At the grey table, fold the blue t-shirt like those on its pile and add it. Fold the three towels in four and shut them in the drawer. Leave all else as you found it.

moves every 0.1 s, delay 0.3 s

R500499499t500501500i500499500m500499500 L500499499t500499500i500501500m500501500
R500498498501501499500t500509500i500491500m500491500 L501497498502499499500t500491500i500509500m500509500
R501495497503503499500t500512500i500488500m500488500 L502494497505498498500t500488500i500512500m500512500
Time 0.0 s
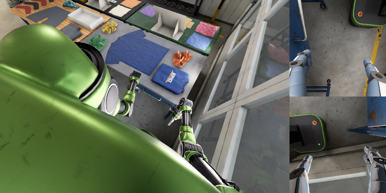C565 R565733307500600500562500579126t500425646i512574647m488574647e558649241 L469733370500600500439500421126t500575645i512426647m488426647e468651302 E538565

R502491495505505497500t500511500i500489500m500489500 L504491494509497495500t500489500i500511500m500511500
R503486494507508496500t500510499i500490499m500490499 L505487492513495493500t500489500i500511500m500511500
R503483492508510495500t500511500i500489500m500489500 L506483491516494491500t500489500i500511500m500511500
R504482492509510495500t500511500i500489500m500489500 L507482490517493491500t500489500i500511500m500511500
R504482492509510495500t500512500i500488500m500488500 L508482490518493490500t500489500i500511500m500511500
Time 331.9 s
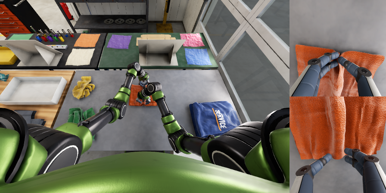C562 R497694342499600500600501500026t500479644i512523646m488523646e549653263 L497696388500600500600500502000t500509645i512494647m488494646e459635303 E500562

Rt500509497i500493498m500493498
Rt500498501i500500501m500500501
hold
hold
hold
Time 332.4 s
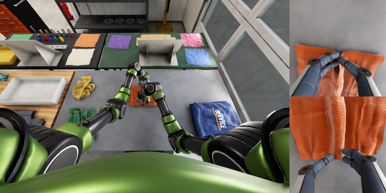C562 R497694342499600500600501500013t500486643i512516645m488516645e549653263 L497696388500600500600500502000t500509645i512494647m488494646e459635303 E500562

R500501499i500501500m500501500
R500503499
R500507499
R500509499
R500511499
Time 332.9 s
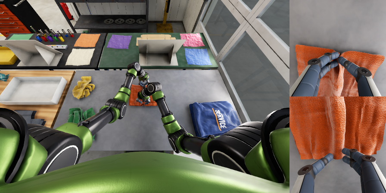C562 R497694342499600500600501500022t500480646i512519647m488519647e549653263 L497696388500600500600500502000t500509645i512494647m488494646e459635303 E500562

R500510499
R500509499500500499500
R500507499
R500504499
hold
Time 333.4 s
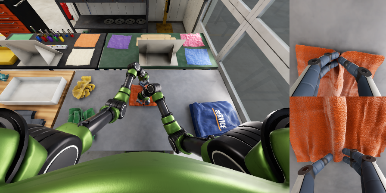C562 R497698342499600500600501500023t500480646i512520647m488519647e549653263 L497696388500600500600500502000t500509645i512494647m488494646e459635303 E500562

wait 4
R500500498
hold
hold
hold
R500500499
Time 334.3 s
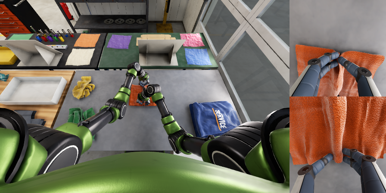C562 R497699341500600500600500500023t500480646i512519647m488519647e549653263 L497696388500600500600500502000t500509645i512494647m488494646e459635303 E500562

R500501499
R500502499
hold
hold
R500502499
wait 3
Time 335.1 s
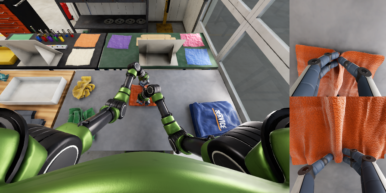C562 R497700341500600500600500500023t500480646i512519647m488519647e549653263 L497696388500600500600500502000t500509645i512494647m488494646e459635303 E500562

Rt500505500i500495500m500495500
hold
R500502499t500505500i500495500m500495500
Rt500505500i500495500m500495500
Rt500506500i500495500m500495500
Rt500506500i500495500m500495500
Rt500506500i500494500m500494500
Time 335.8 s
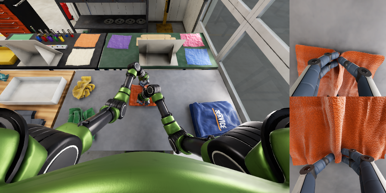C562 R497700342500600500600500500015t500483646i512516647m488515647e549653263 L497696388500600500600500502000t500509645i512494647m488494646e459635303 E500562

Rt500502499m500494499
Rt500501499i500493499m500493499
Ri500492499m500492499
Ri500497499
Rm500492499
Rt500512496i500491496m500491496
Rt500521491i500483493m500484492
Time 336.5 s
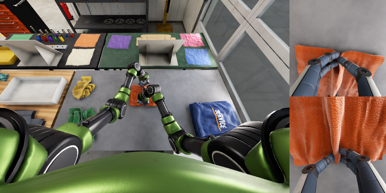C562 R497700342500600500600500500007t500485646i512510648m488509648e549653263 L497696388500600500600500502000t500509645i512494647m488494646e459635303 E500562

Rt500527485i500478489m500479488
R500501499
hold
R500502498t500524487
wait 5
R500502499
hold
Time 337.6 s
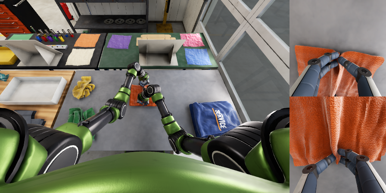C562 R497700342500600500600500500002t500489645i512508646m488507647e549653263 L497696388500600500600500502000t500509645i512494647m488494646e459635303 E500562

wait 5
R500499498 L500497499
R500494498 L500493499
R500488498 L500488499
R500483498 L500485499
R501479497 L500483499
R501478497501499501500 L500482499
R500481498 L500484500
R500485498 L500487500
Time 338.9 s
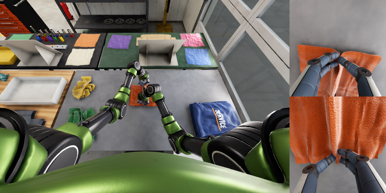C562 R497696341500600500600500500001t500489645i512507646m488507647e549653263 L497692388500600500600500502000t500509645i512494647m488494646e459635303 E500562

R500491499
hold
R500498499
hold
hold
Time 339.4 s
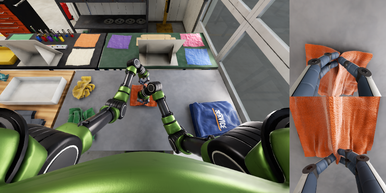C562 R497690341500600500600500501001t500489645i512507646m488507647e549653263 L497687388500600500600500502000t500509645i512494647m488494646e459635303 E500562

hold
hold
hold
L500499499
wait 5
R500494499 L500493499
R500487499 L500487499
R500478500502500500500 L500478500
R500472500 L500472500501501500500
R499468500503500500500 L500467501502501499500
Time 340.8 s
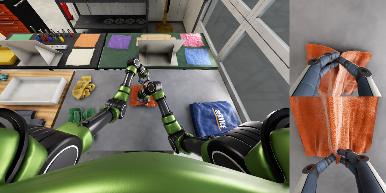C562 R497688341499600501600501501001t500489645i512507646m488507647e549653263 L497686388500600500600500502000t500509645i512494647m488494646e459634303 E500562

R499467500503500500500 L500466500
R499466500 L500466500502500500500
R500466500503500499500 L500466501
R500466500 L500466501
R500467500503501499500 L500467501501500500500
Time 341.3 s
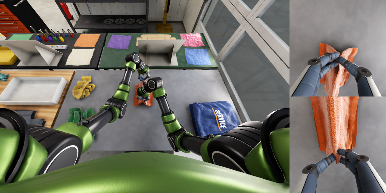C562 R497676341499600504600500501001t500489645i512507646m488507647e548652265 L497673389500600502600500501000t500509645i512494647m488494646e459634304 E500562

R500472500502501500500 L500471500
R500478499502500500500 L500477500501500500500
R500486499 L500486499
hold
hold
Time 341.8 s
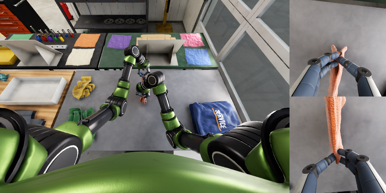C562 R497663342500600508600500500001t500489645i512508646m488507647e545651269 L497660389500600504600500501000t500509645i512494647m488494646e460632307 E500562

hold
hold
hold
hold
hold
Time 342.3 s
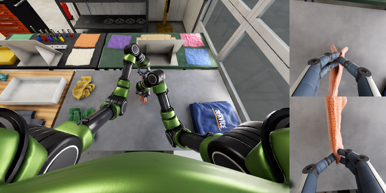C562 R497661342500600508600500500001t500489645i512508646m488507647e545651270 L497659389500600504600500501000t500509645i512494647m488494646e460631307 E500562

hold
hold
hold
hold
hold
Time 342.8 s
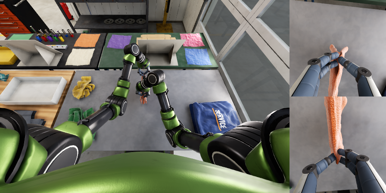C562 R497661342500600508600500500001t500489645i512508646m488507647e545651270 L497659389500600504600500501000t500509645i512494647m488494646e460631307 E500562

hold
hold
hold
hold
hold
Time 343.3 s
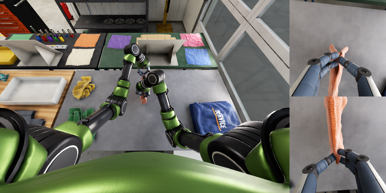C562 R497661342500600508600500500001t500489645i512508646m488507647e545651270 L497659389500600504600500501000t500509645i512494647m488494646e460631307 E500562

B497500500
B490500500
B481500500
B471500500
B462500500
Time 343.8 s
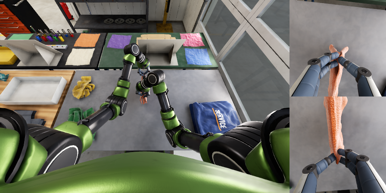C562 R497662341500600508600500500001t500489645i512508646m488507647e545651269 L497659388500600504600500501000t500509645i512494647m488494646e460631306 E500562

B453500500
L500498498501500500500 B446500500
B441501500
B437501500
B434500500
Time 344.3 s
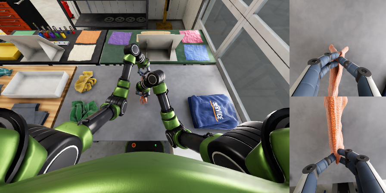C562 R497661341500600508600500500001t500489645i512508646m488507647e545651269 L497659388500600504600500501000t500509645i512494647m488494646e460632306 E500562

B431500500
B431500500
B432501500
B434500500
B438500500
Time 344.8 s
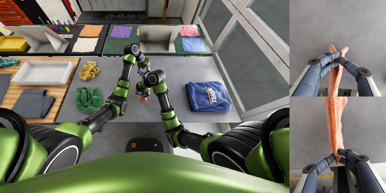C562 R497661342500600508600500500001t500489645i512508646m488507647e545651270 L497659389500600505600500501000t500509645i512494647m488494646e460631307 E500562

B443500500
B449501500
B456501500
B465500500
B474500500
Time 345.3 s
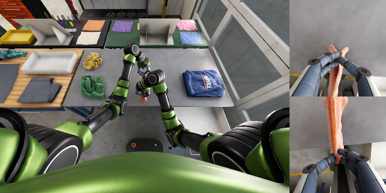C562 R497661342500600508600500500001t500489645i512508646m488507647e545651271 L497659390500600505600500501000t500509645i512494647m488494646e460631308 E500562

B483500500
hold
B497496500
B496488500
B491478500
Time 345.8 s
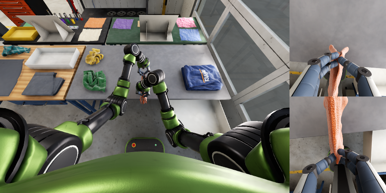C562 R497661343500600508600500500001t500489645i512508646m488507647e545651272 L497659390500600505600500501000t500509645i512494647m488494646e460631309 E500562

B487469500
B482461499
B479454499
B477448500
B476444500
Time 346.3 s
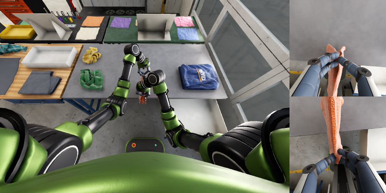C562 R498661341500600508600499500001t500489645i512508646m488507647e546651269 L498659389500600505600500501000t500509645i512494647m488494646e461632306 E500562

B475440499
B473438499
B473437500
B473437499
B474439499
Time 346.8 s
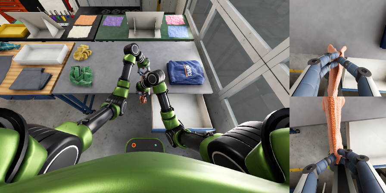C562 R497662342500600508600500500001t500489645i512508646m488507647e546651270 L497659389500600505600500501000t500509645i512494647m488494646e460631306 E500562

B475442499
B477447500
B479453500
B483460500
B486467499
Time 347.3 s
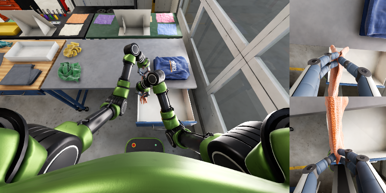C562 R497661342500600508600500500001t500489645i512508646m488507647e544651270 L497659389500600505600500501000t500509645i512494647m488494646e459631307 E500562

B490475499
B493485500
hold
hold
hold
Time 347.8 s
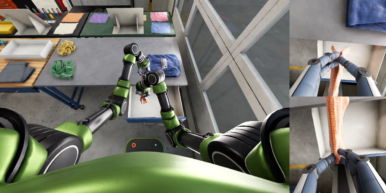C562 R496661342500600508600500500001t500489645i512508646m488507647e544651271 L496659390500600505600500501000t500509645i512494647m488494646e458631308 E500562

hold
hold
hold
hold
hold
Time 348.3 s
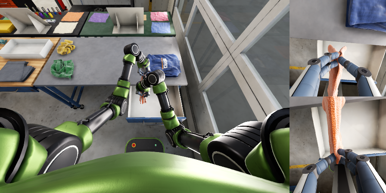C562 R497662342500600508600500500001t500489645i512508646m488507647e546651270 L497659389500600505600500501000t500509645i512494647m488494646e460631307 E500562

hold
hold
hold
hold
R499499496 L499499496
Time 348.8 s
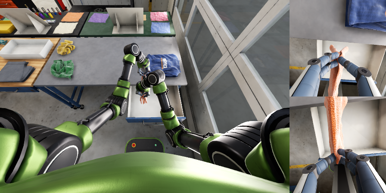C562 R497662342500600508600500500001t500489645i512508646m488507647e545651270 L497659389500600505600500501000t500509645i512494647m488494646e460631307 E500562

R492499485502500504500 L492499485501500500500
R484499472503500508500 L483500472502499500500
R477499461504500511500 L477500462503499500500
R476499459504500511500 L476499460503499500500
R483499470503500508500 L482499470502499500500
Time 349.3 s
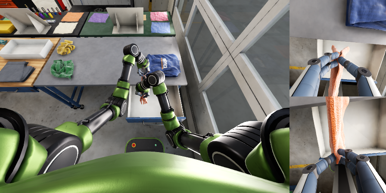C562 R495662338497599510600503500001t500489645i512508646m488507647e546652266 L495659385500600506600500501000t500509645i512494647m488494646e458634303 E500562

hold
hold
hold
R500500499
hold
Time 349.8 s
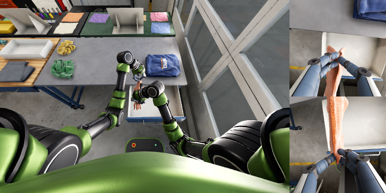C562 R488661328487598514599513500001t500489645i512507646m488507647e550654257 L488659376500600509600500502000t500509645i512494647m488494646e455641295 E500562

hold
R500501498 L500501498
R500508499e500508500 L500508499e500508501
R500517499e500517500 L500517500e500517501
R500526499e501525499 L500526500e500525500
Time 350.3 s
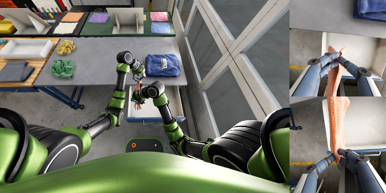C562 R488661328487598513599513500001t500489645i512507646m488507647e550654257 L488659375500600508600500502000t500509645i512494647m488494646e455641294 E500562

R500531499e502527497 L500531500e500528499
R500530499e501527498 L500530499e500527499
R500527499e501526499 L500527499e500526500
R500524499e500526500 L500524499e500525501
R500523499e500526501 L500523499e500525501
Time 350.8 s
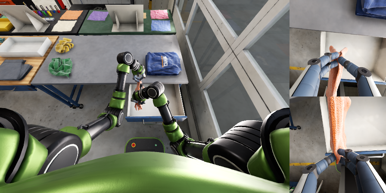C562 R488663328487598513599514500001t500489645i512507646m488507647e551654256 L488661375500600508600500502000t500509645i512494647m488494646e455642293 E500562

R500519499e498526503 L500519499e501524503
Re498518503 Le501517503
hold
hold
hold
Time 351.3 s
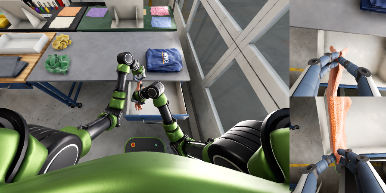C562 R488662328487598513599513500001t500489645i512507646m488507647e550654256 L488659375500600508600500503000t500509645i512494647m488494646e455641294 E500562

hold
hold
hold
R500500499
hold
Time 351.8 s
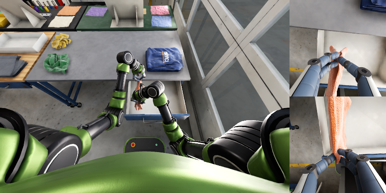C562 R488661328487598513599514500001t500489645i512507646m488507647e550654257 L488659375500600508600500502000t500509645i512494647m488494646e455641294 E500562

hold
R498503499 L498503500501500500500
R495507499500499501500 L495507500
R490512500 L490512500502500500500
R487516500499499502500 L487516500502500500500
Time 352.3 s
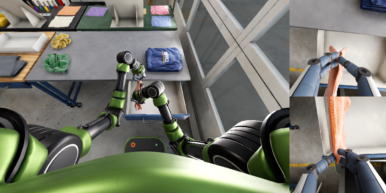C562 R488662328487598513599513500001t500489645i512507646m488507647e550654257 L488659375500600508600500502000t500509645i512494647m488494646e455641294 E500562

R485519500 L485519501503500500500
R484520500499500502500 L484520501
R484520500 L484520501503500500500
R484520500499500502500 L485520501
R486521500 L486521501503500500500
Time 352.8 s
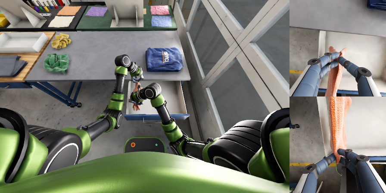C562 R483668328485598512599515501001t500489645i512507646m488507647e550654256 L483666376500599511600500502000t500509645i512494647m488494646e452643290 E500562

R488522500499499502500 L488522500
R492524500 L492524500503500500500
R497525499499500501500 L497524500
R502525499499500501500 L501525499503500501500
R505524499499500501500 L505524499503500502500
